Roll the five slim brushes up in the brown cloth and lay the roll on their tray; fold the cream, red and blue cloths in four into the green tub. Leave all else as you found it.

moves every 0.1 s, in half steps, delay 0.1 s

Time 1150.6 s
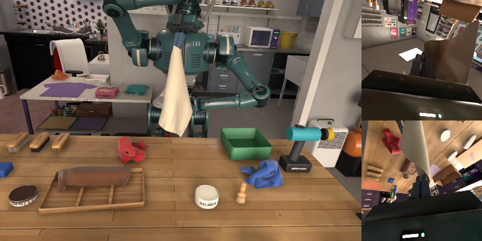C526 R496543476481588456584491446002e434506516 L490600475446485417584500446005e593592517

hold
hold
hold
hold
R500506489501500497500 L503500503502502499500
R498514477504500494500e493508494 L507498506504504498500
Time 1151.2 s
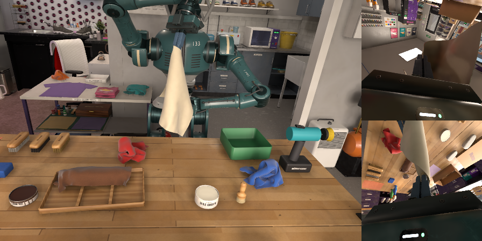C526 R496543476481588456584491446002e434506516 L490600475446485417584500446002e593592517

R497518469507498490500 L510498509503506497500
R496520465507498490500 L511498510503506497500
R495524459508498488500 L512496512505508496500
R495526454508498488500 L514496511507508495500
R494528452509498485500 L514496511507508495500
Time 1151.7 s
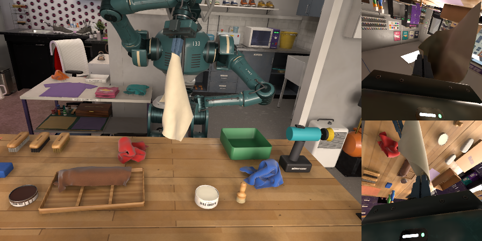C526 R495548467489592462584488446002e431511513 L493599478441489420581500441002e598589518

R494528452509498485500 L514496511505508496500
R495526454508496488500 L514496511505508496500
R496526456508496488500 L515496513505508498500
R496524460508498488500 L514496511505508498500
R495520463506498489500 L511498510505508496500
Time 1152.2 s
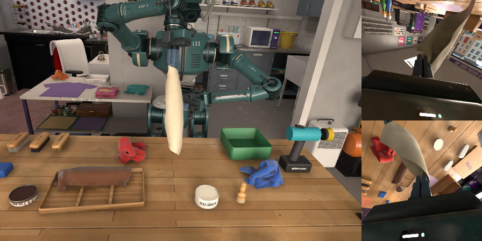C526 R494556454502595470583482448002e429519507 L497598481435496424576500435002e606583521

R497516469505498491500 L508498508505506496500
R498514477504500494500e503508497 L507498506
R500508489 L505500502502502499500
R499500498499500498500
hold
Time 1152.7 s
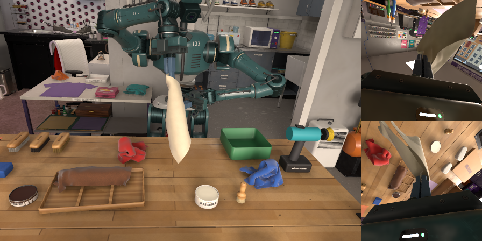C526 R493560447509596474582479447002e430523505 L499598483432500427573501432002e610580523

hold
hold
hold
R500500500
hold
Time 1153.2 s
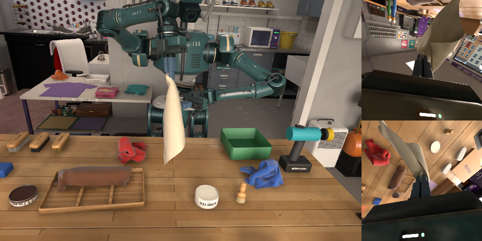C526 R493560447509596474582478447002e429523505 L499597483432500427573501432002e610580523

hold
hold
R498502505504502494500 L513496501501508497500
R495502509505504487500 L526492500503514497500
R492504512507506482500 L536490497503518497500
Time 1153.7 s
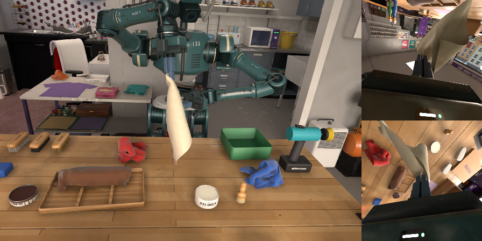C526 R493560447510596475582477447002e428524505 L500597483430501428572500430002e611578524

R491504515508508479500 L540490498504522494500
R490506517509508476500 L547488497506524493500
R490504517509508476500 L548486499504524494500
R493504514507506482500 L535490500503520497500
R495502509506504489500 L523494498503514497500
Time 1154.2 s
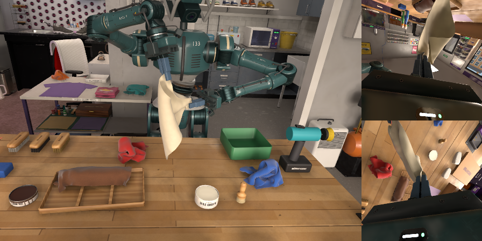C526 R490561452528594481572466439002e418529507 L512594483418507444556500417002e625569538

R496504506505502491500 L516496497503510497500
R496504506505502491500 L507494501502512499500
R497502508504502489500 L508494503500512500500
R497502508504504489500 L524498496500508496500
R495504513506504484500 L534496492502512495500
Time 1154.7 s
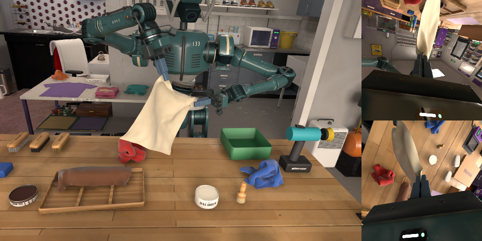C526 R489562454537592485567462436002e413532508 L516593483412510454546501411002e628578548

R491508519508504479500 L534490494502518495500
R488512523511504475500 L530486493500522496500e492528512
R492514526512504473500 L528484490500524496500
R493518529514502472500 L527484488501524497500
R493520534515502469500e451538528 L525484487501524497500
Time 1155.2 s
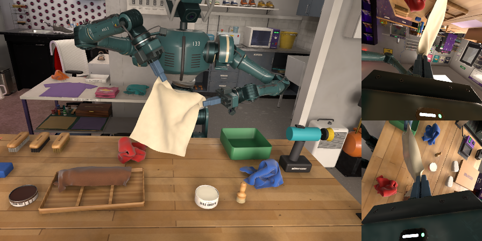C526 R487564459554584490556456430002e403539511 L525590481406516470531500405002e627588554

R491524534515502469500 L523486488500524496500
R491524534514502472500 L522486486500524496500
R492524532515502474500 L520488485501522497500
R493522529513500475500 L519490487501520497500
R493518525511500480500 L513492490500516496500
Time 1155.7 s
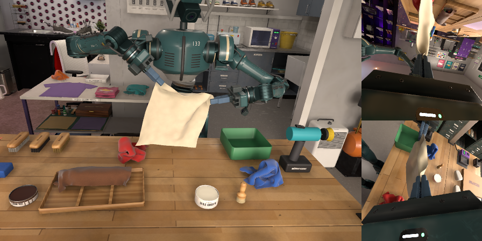C526 R485570468574567499542453422002e391550519 L532586477402519491509500400002e623589546

R495512519509502485500 L509494492501512497500
R498508510505502491500 L507496495
L502498499500502500500
hold
R500498500
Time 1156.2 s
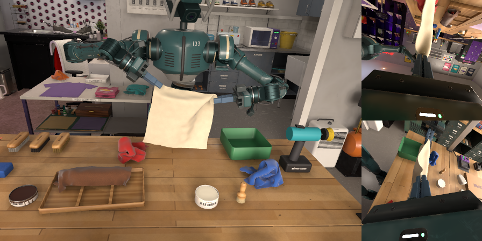C526 R484573473582558503536453419002e387556523 L534585475402521500500501400002e621589541

hold
hold
hold
hold
hold
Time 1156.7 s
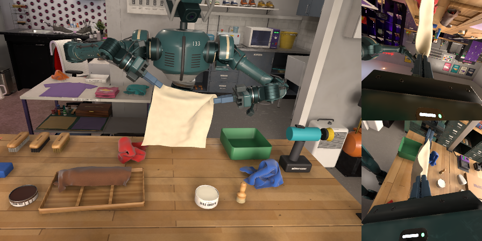C526 R484573473582558503536453419002e387556523 L534585475402521500500500400002e620589541

hold
hold
hold
hold
hold
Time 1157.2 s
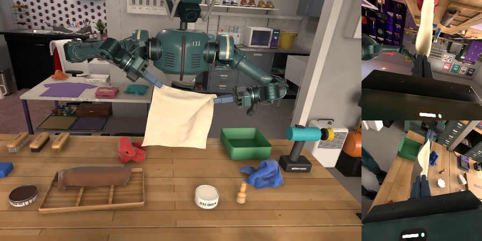C526 R484573473582558503536453419002e387556523 L534585475402521500500500400002e621589541

R500502500 L502500499499500492500
R500502500501500497500 L502500499498498486500
R498502501 L504498498497498479500
R497502499501502497500 L504496498496498476500
R497502499501502497500 L504496498495496474500
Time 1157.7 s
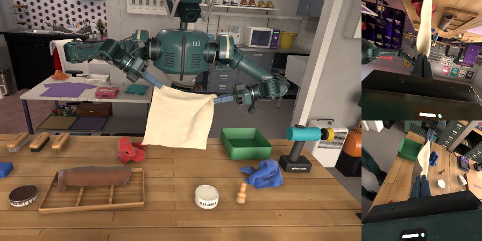C526 R484574473582557503535453419002e386556524 L535585475405530499501499400002e621586540

R497504499503500497500 L505498498496496471500
R497504499503500497500 L505496498495498469500
R497504499503502497500 L505496498494496467500e504460483
R497504499 L504496498496496465500
R498504501501502497500 L505496498495496463500
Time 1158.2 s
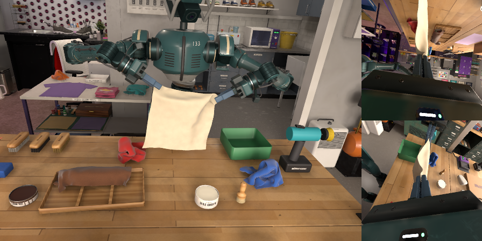C526 R483574472584554503533454418002e386557524 L536584474417555494504494400002e623577537

R497504499502502495500 L505496498495496463500
R497504499502502495500 L505496498496496465500
R497504499503502497500 L503496497496496465500
R497504499503502497500 L504496498495496463500
R496504500503502497500 L504494498494496466500
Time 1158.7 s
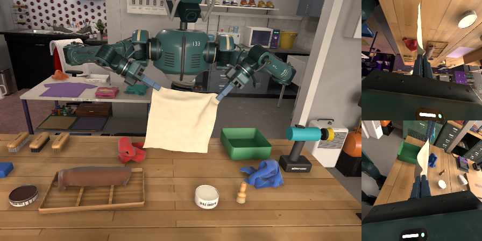C526 R483576472586551503530454416002e385559525 L537583474441579488505488401002e619568529

R496502500503500497500 L504494498494496467500
R498502501501500497500 L505496498495496469500
R499504498501502497500 L505496496496496471500
R499502498503502497500 L503496497495496474500
R497502499 L502496499497496477500
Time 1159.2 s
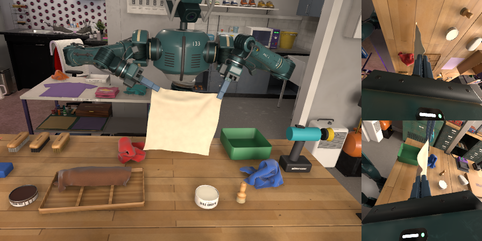C526 R482576472587549503528455415002e384560526 L538581473465592482505483402002e613560521

R498502501501500497500 L502498499498498481500
L502498499498500486500
L502500499499500492500
L500498500
hold
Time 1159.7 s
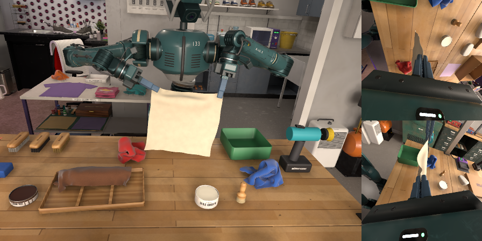C526 R481577472588547503527456414002e384561527 L539581473483596479503479402002e609557518

hold
hold
hold
hold
hold
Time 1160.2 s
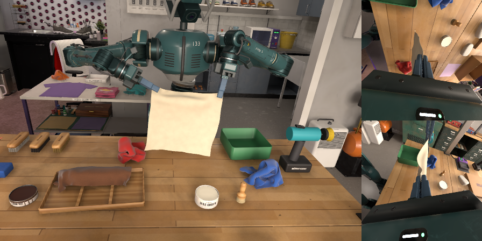C526 R481577472588547503527456414002e384561527 L539580473483596479503479402002e609556517

hold
hold
hold
hold
hold
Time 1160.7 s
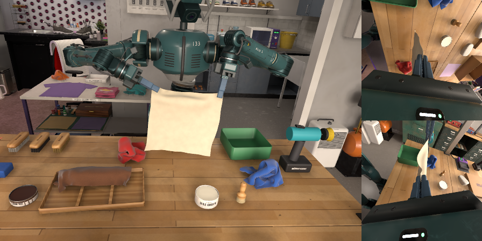C526 R481577472588547503527456415002e384561527 L539581473483596479503480402002e609556517

R502502499 L504498500499500498500
R504506498 L506498499
R504508500 L509496500498498496500
R506508499 L511496500500498496500
R504510500 L508496499
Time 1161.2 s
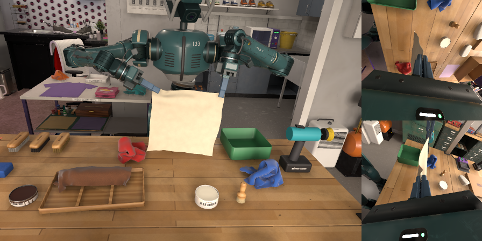C526 R482578472588547503527456414002e384561526 L540580473485597478504479402002e609556518

R503514497500502500500 L507498497501500497500
R501518493 L506506493
R501522487501502502500 L501516488
R499530478503502503500 L500528480502500499500
R499536472504502505500 L501536473504500500500
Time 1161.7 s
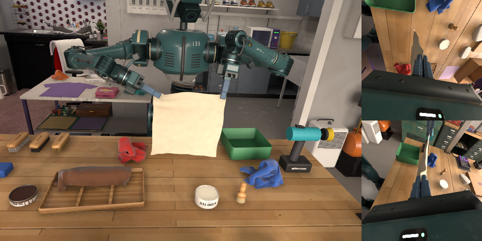C526 R483583470588548503526456414002e385563525 L542582471487597480504480402002e609556518

R499538468504502505500e518504481 L502540469e494510492
R501536467502502504500 L501538467502500499500
R501532467502502504500 L501536467502500499500
R501534467502502504500 L501534467502500499500
R500532465503502503500 L503532466502500499500
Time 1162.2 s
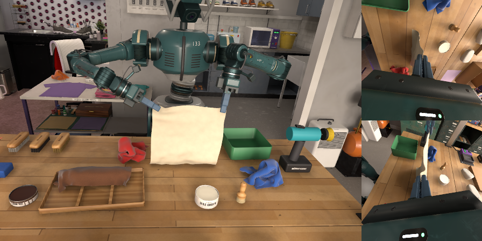C526 R483593461586550503527460412002e390565520 L542592462487598483504483401002e607560516

R500530465503502503500 L503530466
R499530463 L502530464501500502500
R499532463501504502500 L501532462503500501500
R501532462502504504500 L503534462
R501532462 L503532462
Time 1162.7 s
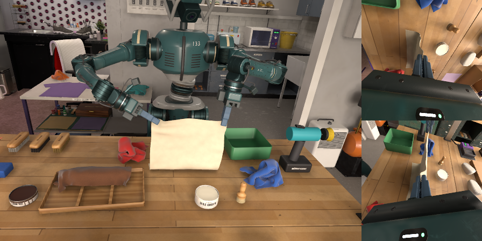C526 R484602451585552503526462411002e397569514 L542601452486598486504486401002e602563513

R501534462500500504500 L503534462502500499500
R500536461 L501536462
R500538461500502504500 L501536462502500499500
R500536461 L503536462502500499500
R500534465500500504500 L502534464503500501500
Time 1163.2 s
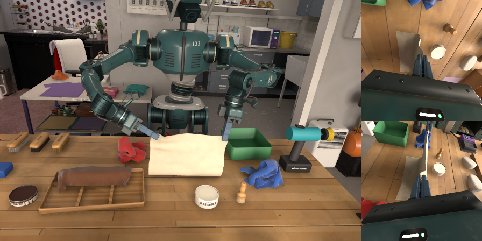C526 R484611441584555503527463411002e407573508 L543611442487598488503488401002e595567509

R500532470 L502532469
R500528474 L502526475502500499500
R499524478499502503500 L502524479
R500520480500502504500 L501522482502500499500
R499518483 L502520484
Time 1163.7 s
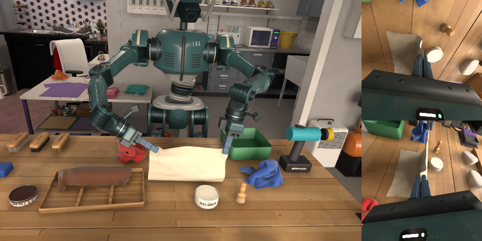C526 R485619433583556503528464411002e419576504 L543619434486599490503490401002e587569506

R498516486 L501514487
R500512489 L500510489
R500506496 L502506495
L502502499
hold
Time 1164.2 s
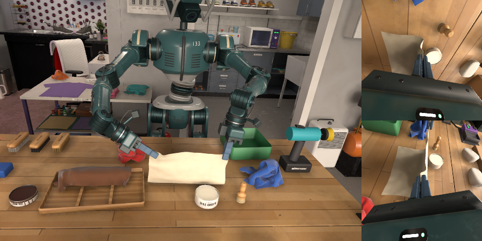C526 R485622431582557503528464411002e426576502 L543622431486599490503491400002e583570505

hold
hold
R498506496497498503500 L500506500
R498514495492494506500 L500514500
R498516495488492507500 L500520500
R495516498488490507500 L498520501497500499500
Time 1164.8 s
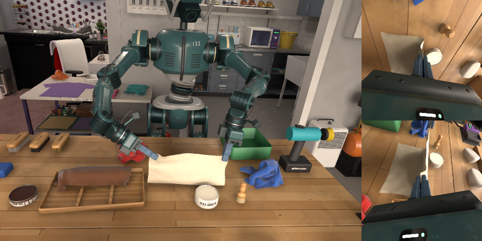C526 R485624430581559503532461414002e427576501 L543624431486599490503491400002e583571505

R495514504486490508500 L496514506493500499500
R497510514484488509500e468494507 L497510514489500500500e535504511
R493508525482486510500e452494510 L499508527487500499500
R494506531480484509500e446494515 L498506536484500498500
R494508536480482509500 L497508538482500499500
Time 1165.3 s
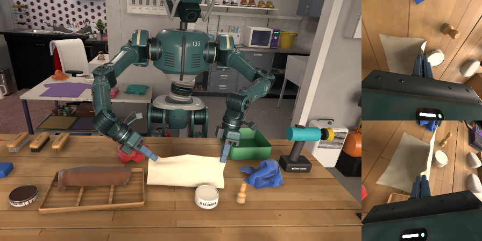C526 R484627433575566502545452425002e423576502 L542627436487597481503482402002e589573508

R494508536480482509500 L497510538482500499500
R494512536481482511500 L496512537483500501500
R493516534482482510500 L497516534485500500500
R492520532482480508500 L497520534484500498500
R492524532482478508500 L497522534482500499500
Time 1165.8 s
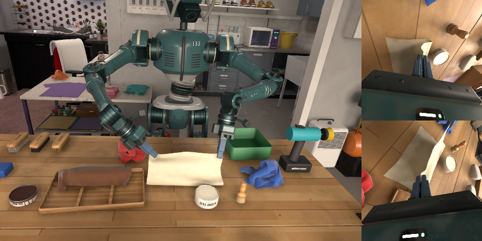C526 R482631443569572502560444443002e411575507 L541631445487593466503466406002e602576515

R491524530482478508500 L497524532482500499500
R491524530481478511500 L498526531485500500500
R493526529481478511500 L498526529487500499500
R493528529482478510500 L498526529484500498500
R492530527482478510500 L497528528484498498500
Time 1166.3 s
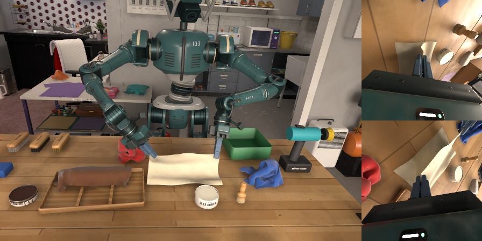C526 R481637450563577502573441466002e406576510 L540637453487587453503453412002e608581522

R494530527482476510500e490498507 L499530527487498499500
R493528525484478509500e493496503 L500528524489500500500
R494524520484480509500 L500526520491500500500
R495522518488482507500 L501522517495500498500
R493520514491486504500 L502520514497500499500
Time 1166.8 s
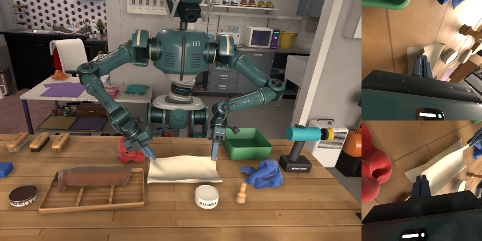C526 R480645458556583502583444493002e403576512 L539645461488581443503443418002e610587527

R494516511493488503500 L505516511497500499500
R495512509493490503500 L503512507
R495508504 L503506503499498498500
hold
hold
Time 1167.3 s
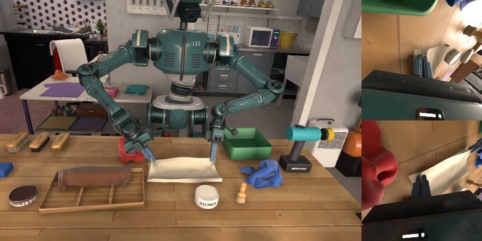C526 R479648460555584502583445503002e402578513 L538648463487580442503441419002e611589529

hold
R497500499501500502510 L504500500499498498510
R499500498501500502512 L504500500499498498512
R502498499 L503500501500500500500
R504496500500500500503 L499498503
R496494502 L498498510
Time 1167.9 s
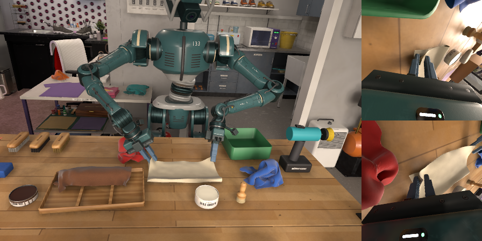C526 R479648460554584502584446503016e402578513 L539648464488580441503441419014e611589529

R487490501 L498496516500500500503
R480486500 L500496524
R475482502500500500503 L499494529
R473480503 L499494529
R477478503 L499492522500500500505
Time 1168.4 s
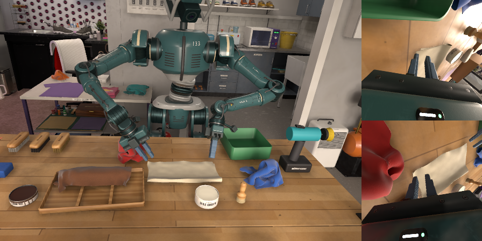C526 R475645461554584502584446503018e399576515 L539647469488580441503441419017e613589531

R482478504499498503500 L498490516502498499500
R487478506495496504504 L500486509504496498503
R492478506492492508500 L496482506504492500500
R492476506491488510500 L496480506506488499504
R492474506490486513500 L496478506508486499500
